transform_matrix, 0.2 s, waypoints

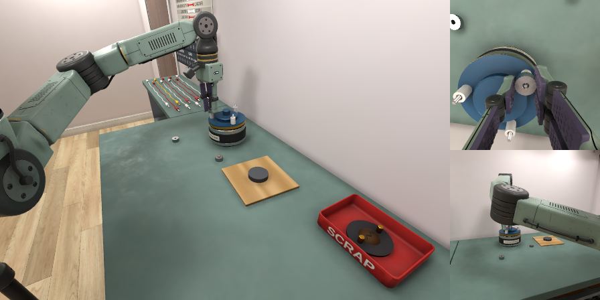R 781 85 126, 0 -1 -100, 12 99 -1, 22. Base. Camera 319 -465 403, 58 61 -54, 71 -70 -4
matrix: -0.993 0.115 0.004 0.781 0.115 0.993 -0.006 0.085 -0.005 -0.006 -1.000 0.126; gripper: 0.022
base: 0.000 0.000 0.000

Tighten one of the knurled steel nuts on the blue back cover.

matrix: -0.994 0.107 0.004 0.781 0.107 0.994 -0.006 0.085 -0.005 -0.006 -1.000 0.126; gripper: 0.034
